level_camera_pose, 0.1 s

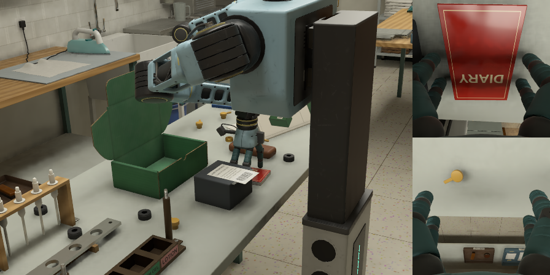R -89 528 1774, -1 100 0, -47 0 -88, 112, tips 19 -66 131, 19 66 131, -19 66 131, -19 -66 131. L 94 641 1386, 0 100 0, 43 0 90, 98, tips 19 57 131, 19 -57 131, -19 -56 132, -19 56 131. Base. Camera 662, -1 36 93, 100 4 0
R478632693499600500453500412112t500500500i500500500m500500500r500500500 L524660597500600500543500590098t500500500i500500500m500500500r500500500 B500500500

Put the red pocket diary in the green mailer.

R478632694 L524661596500600501543499590100t500501500i500498500m500498499r500502500
